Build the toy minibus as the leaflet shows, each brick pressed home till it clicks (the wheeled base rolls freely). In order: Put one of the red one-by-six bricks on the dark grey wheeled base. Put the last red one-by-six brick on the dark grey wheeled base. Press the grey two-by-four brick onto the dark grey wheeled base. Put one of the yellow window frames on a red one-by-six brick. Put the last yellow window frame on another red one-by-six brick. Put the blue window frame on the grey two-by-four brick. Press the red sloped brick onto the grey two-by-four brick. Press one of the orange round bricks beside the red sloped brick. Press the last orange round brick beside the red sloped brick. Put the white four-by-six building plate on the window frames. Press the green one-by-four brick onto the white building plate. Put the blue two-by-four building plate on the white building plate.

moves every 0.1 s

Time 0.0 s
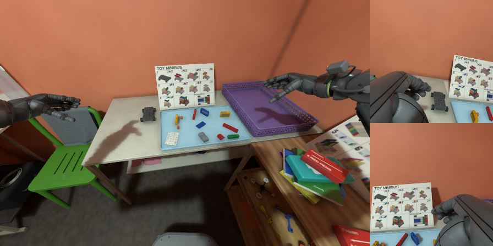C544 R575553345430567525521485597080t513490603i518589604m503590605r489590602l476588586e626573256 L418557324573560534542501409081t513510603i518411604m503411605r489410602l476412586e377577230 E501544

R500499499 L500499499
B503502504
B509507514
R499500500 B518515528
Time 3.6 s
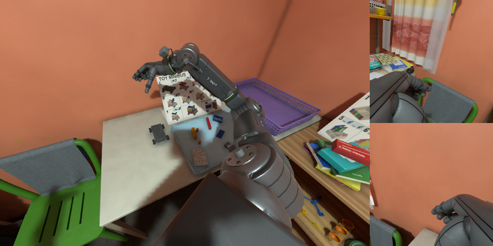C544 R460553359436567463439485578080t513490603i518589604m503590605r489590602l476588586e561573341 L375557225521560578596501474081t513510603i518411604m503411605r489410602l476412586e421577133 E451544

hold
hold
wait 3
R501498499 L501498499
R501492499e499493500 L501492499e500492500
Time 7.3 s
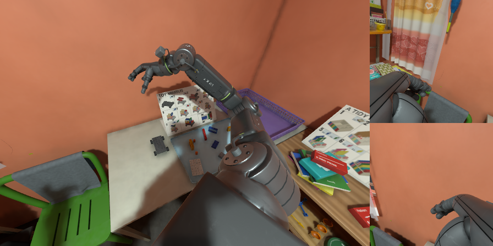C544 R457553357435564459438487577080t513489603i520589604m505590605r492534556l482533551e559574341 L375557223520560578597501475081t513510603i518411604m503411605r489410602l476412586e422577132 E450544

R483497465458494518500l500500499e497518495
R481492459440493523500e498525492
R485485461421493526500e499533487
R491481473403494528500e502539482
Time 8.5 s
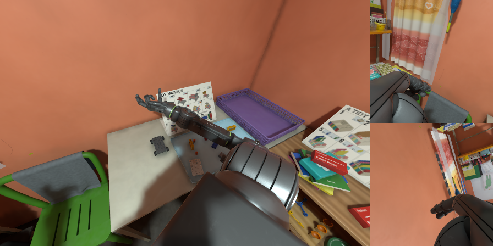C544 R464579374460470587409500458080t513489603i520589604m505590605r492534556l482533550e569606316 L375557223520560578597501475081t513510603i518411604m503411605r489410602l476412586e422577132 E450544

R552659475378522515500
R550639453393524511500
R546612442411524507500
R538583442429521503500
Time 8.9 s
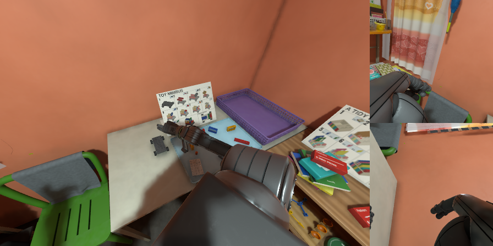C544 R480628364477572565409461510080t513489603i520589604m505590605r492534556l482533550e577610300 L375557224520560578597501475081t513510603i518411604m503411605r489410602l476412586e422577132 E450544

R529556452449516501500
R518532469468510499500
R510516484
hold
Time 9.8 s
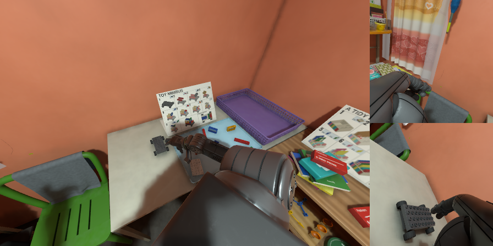C544 R487643350484594529412473540080t513489603i520589604m505590605r492534556l482533550e581610293 L375557224520560578597501475081t513510603i518411604m503411605r489410602l476412586e422577132 E450544

R509497507500498500500t500502501i500495501m500498500
R519495516500495498500t500507501i500490501m500492500
R533495528501491495500t500511501i500486501m500488500
R542496537504487493500t500512501i500488500m500488500
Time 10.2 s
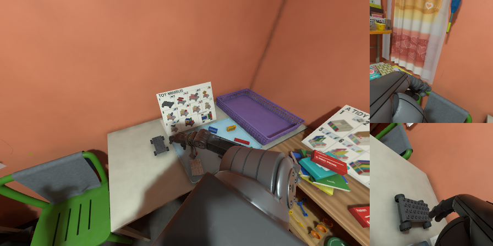C544 R494642355485595528409475534068t513498605i520577606m505581605r492534556l482533550e585604298 L375557224520559578597501475081t513510603i518411604m503411605r489410602l476412586e422577132 E450544

R549498544507486490500t500512500i500489500m500488500
R551500546509485489500t500512500i500489500m500488500
R551502547509485488500t500511500i500495500m500489500e511432537
R551504548507486488500t500505500i500496500m500495500e504456524
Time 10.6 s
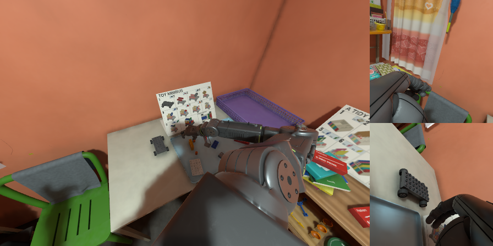C544 R510643370491594534403484516043t513511605i520566606m505567605r492534556l482533550e593580312 L375557223520559578597501475081t513510603i518411604m503411605r489410602l476412586e422577132 E450544

R552506549502487490500t500504500i500498500m500496500e496491511
R552509549496486492500i500497500e490511508
R549512546489485495500t501513498i500492499m500493498r500500498l500501498
R544515541485485498500t500501500i500499500m500499500r500501500l500501500
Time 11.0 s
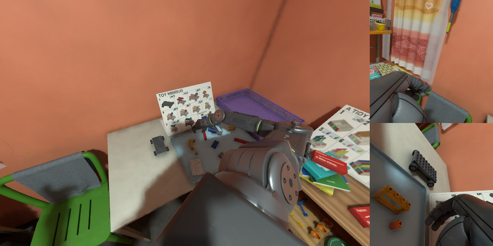C544 R526647385495596528400494502031t513518604i520561605m505562604r492534555l482533549e590579316 L375557223520560578597501475081t513510603i518411604m503411605r489410602l476412586e421577132 E450544

R537517536484487499500i500502500m500501500r500500501l500500501
R531519529486490500500i500504500r500500501l500500501
R522519520491493499500
R514518511495496499500
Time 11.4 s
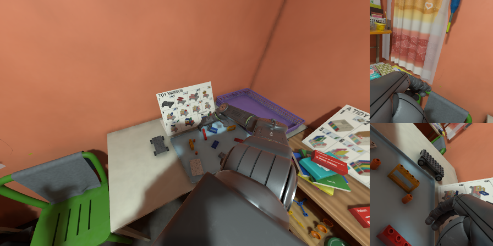C544 R536653393493599513401494492038t513514605i520564605m505564605r492534556l482533550e579585325 L375556223520560578597501475081t513510603i518411604m503411605r489410602l476412586e422577132 E450544

R507512505
hold
R501502500
hold
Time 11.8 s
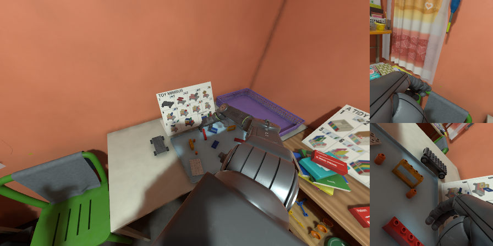C544 R537655394493599512401494491038t513514605i520564605m505565605r492534555l482533550e575587327 L375556223520560578597501475081t513510603i518411604m503411605r489410602l476412586e422577132 E450544

hold
R500500499500500500500
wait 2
R500505497t500504500i500498500m500498500
R500511496t500506500i500496500m500495500
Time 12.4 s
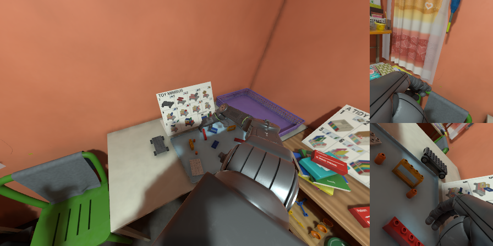C544 R537656394493599512401494491037t513514605i520564605m505564605r492534555l482533550e575587327 L375556223520560578597501475081t513510603i518411604m503411605r489410602l476412586e422577132 E450544

R500516496t500506500i500496500
R501517498t500505500i500496500m500495500
R500515499t500505500i500496500m500495500
R500513499t500505500i500496500m500495500
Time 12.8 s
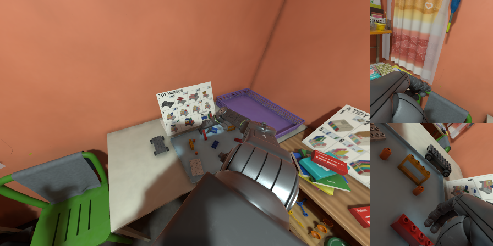C544 R537661394493599512401494491025t513521605i520559605m505558605r492534555l482533550e572590326 L375556223520560578597501475081t513510603i518411604m503411605r489410602l476412586e422577132 E450544

Rt500505500i500496500m500495500
Rt500504500i500496500m500495500
Rt500505500i500496500m500495500
R501500499t500505500i500496500m500495500
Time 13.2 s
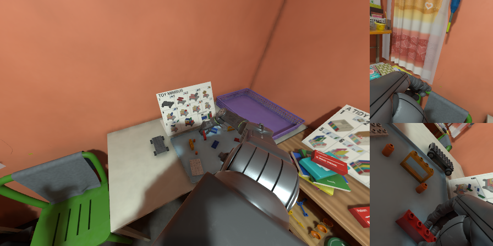C544 R537663394493599512401494491015t513526605i520554605m505553605r492534555l482533550e571592327 L375557223520560578597501475081t513510603i518411604m503411605r489410602l476412586e422577132 E450544

Rt499500500i500496500m499500500
Ri500496500m500501499
Rt500505499i500499500m500497499
Rt501511497i500499499m500495498r500500499l500500499
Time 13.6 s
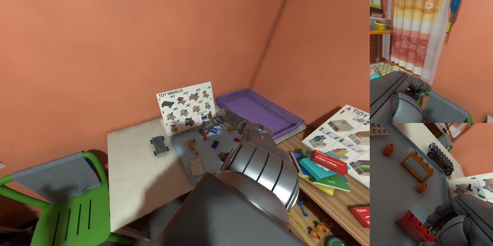C544 R537663394493599512401494491014t512526605i520552606m505552605r492534555l482533550e571592327 L375557223520560578597501475081t513510603i518411604m503411605r489410602l476412586e422577132 E450544

R501498499t502515495i499497498m500493498r500500497l501500498
R500495499t502515495i499495498
R500492499t501513496m500493498l501500498
R500489499i499494498m499492497r500500498l500500498
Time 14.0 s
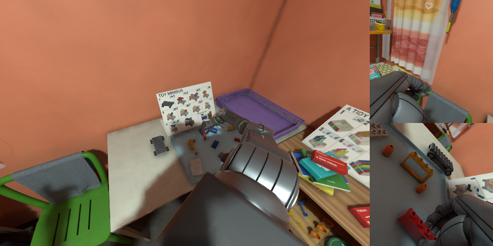C544 R537662393493599512401494491011t513529604i520553605m506552606r492534553l482533548e572591326 L375556223520560578597501475081t513510603i518411604m503411605r489410602l476412586e422577132 E450544

R500489499r500500498
R501491499r500500498l500500498
hold
Rm500493497r500500498l500501498
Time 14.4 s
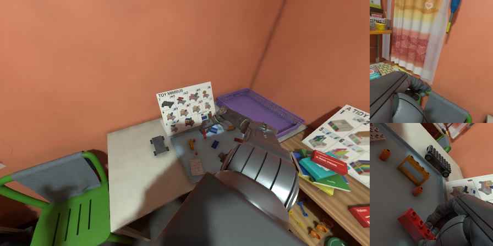C544 R537660393493599512401494491011t513528605i519552605m505551605r492534551l482533546e574590326 L375556223520560578597501475081t513510603i518411604m503411605r489410602l476412586e422577132 E450544

hold
hold
Rt500513496i500495499r500501498l500501498
hold
R501498499
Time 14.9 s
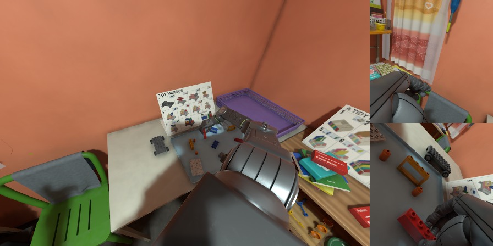C544 R537659393493599512401494491011t513528605i520552605m505551605r492534548l482535543e574589326 L375556223520560578597501475081t513510603i518411604m503411605r489410602l476412586e422577132 E450544

hold
Rr500501499
hold
hold
R498488498501499499500
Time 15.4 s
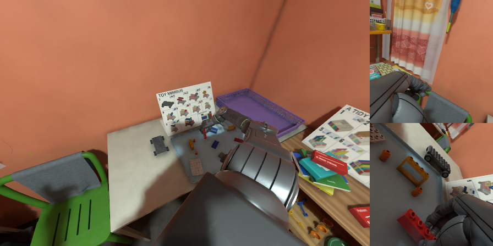C544 R537659393493599512401494491011t513528605i520552605m505551605r492535547l482535543e574589326 L375556223520560578597501475081t513510603i518411604m503411605r489410602l476412586e422577132 E450544

R492477496502499499500
R478468490508497498500e525473496
R462466483513494498500e527468494
R447470477517492498500
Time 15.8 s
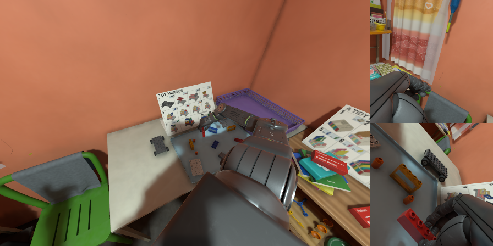C544 R532651392495598518401498488011t513528605i520552605m505551605r492535547l482535543e580583325 L375557223520560578597501475081t513510603i518411604m503411605r489410602l476412586e422577132 E450544

R438476473519491500500
R434483471517490501500
R432488471514489503500
R432491473508488504500
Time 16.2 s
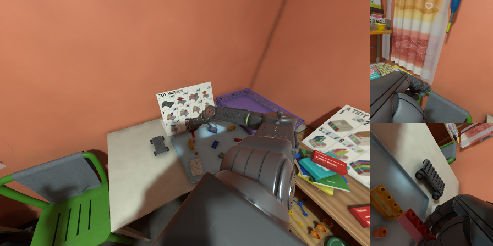C544 R512645384494593536403502478011t513528605i520552605m505551605r492535547l482535543e583576325 L375557224520560578597501475081t513510603i518411604m503411605r489410602l476412586e422577132 E450544

R433494474501488504500
R433497475494487502500
R432500476488487500500
R432504478484487498500
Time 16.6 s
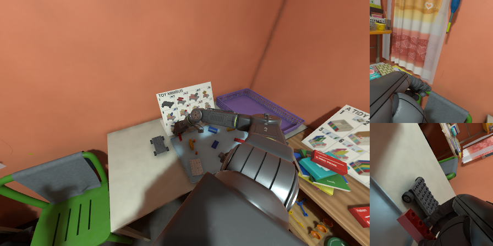C544 R491645376487594532406499465011t513528605i520552605m505551605r492535547l482535543e574584329 L375557223520560578597501475081t513510603i518411604m503411605r489410602l476412586e422577132 E450544

R434508479482488497500
R442512481483490496500
R452516484487492496500
R469518489492495497500
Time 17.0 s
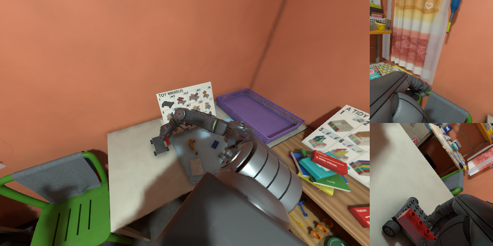C544 R472649370489599512411495455011t513528605i520552605m505551605r492535547l482535543e555596332 L375557223520560578597501475081t513510603i518411604m503411605r489410602l476412586e422577132 E450544

R483518493496497498500
R494513497
hold
hold
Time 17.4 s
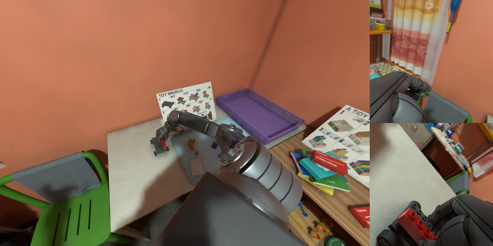C544 R468654368490599508412495453011t513528605i520552605m505551605r492535547l482535543e548599332 L375557223520560578597501475081t513510603i518411604m503411605r489410602l476412586e422577132 E450544

Rt500512496m500492496r499501500
hold
R501500499
hold
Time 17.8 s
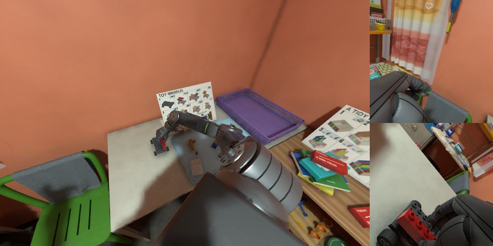C544 R468654368490599509412495453011t513528605i520552605m506551605r491536547l482535543e548599332 L375557223520560578597501475081t513510603i518411604m503411605r489410602l476412586e422577132 E450544

hold
R502500500
R502502501
R502503501500501500500
R501504500
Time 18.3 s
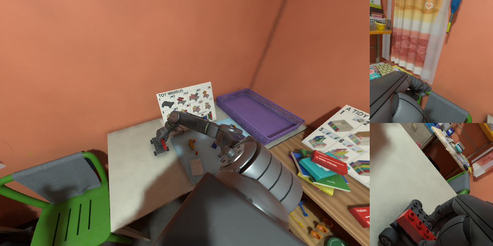C544 R468655368490599509412495453011t513528605i520552605m506551605r491536547l482535543e548599332 L375557223520560578597501475081t513510603i518411604m503411605r489410602l476412586e422577132 E450544

R501504500
R501503499
R501502499
hold
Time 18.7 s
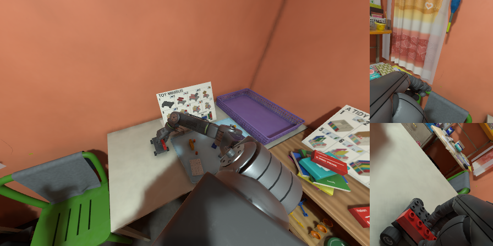C544 R468656368490599509411495454011t513528605i520552605m506551605r491536547l482535543e548599332 L375557223520560578597501475081t513510603i518411604m503411605r489410602l476412586e422577132 E450544

hold
hold
hold
R501502500500500501500t501517494i499493498m499491496
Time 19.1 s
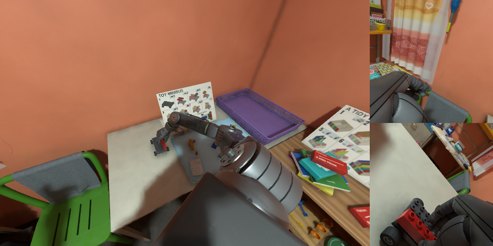C544 R468656368490599509411495454011t513528605i520552605m506551605r491536547l482535543e548599332 L375557223520560578597501475081t513510603i518411604m503411605r489410602l476412586e422577132 E450544

R501505500500500502500t503528487i498487495m499485492r500500501l500500501
R501507500499499502500t505538478i497482492m498480489
R501509500499499502500
R501510500499499502500m496481489r500500499
